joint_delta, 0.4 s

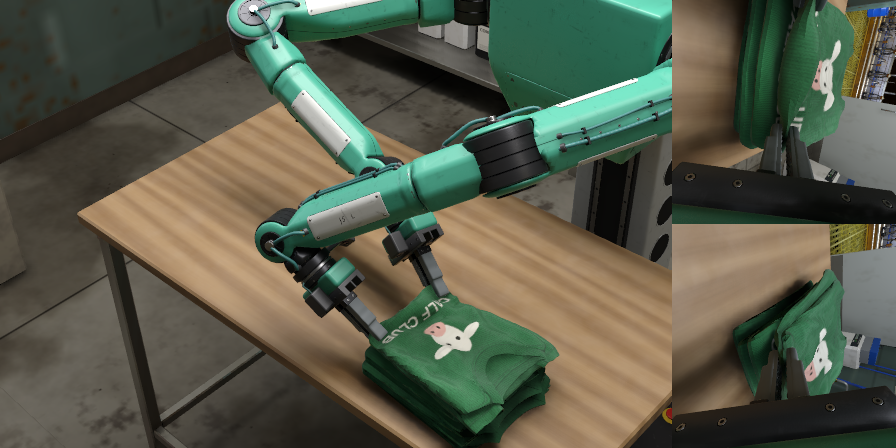R joints 86 37 -116 120 -140 17 120, 478 24 83, 19 78 -60, 1 61 80, 7. L joints 90 -16 -130 48 101 -112 -119, 616 20 82, -16 79 -59, 2 60 80, 6. Torso joints 626. Base. Camera 1412 843 1177, -52 -59 -61, -72 69 -5

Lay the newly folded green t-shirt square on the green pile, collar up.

R500498501499502501501519 L499501500497501498501520 B500500500
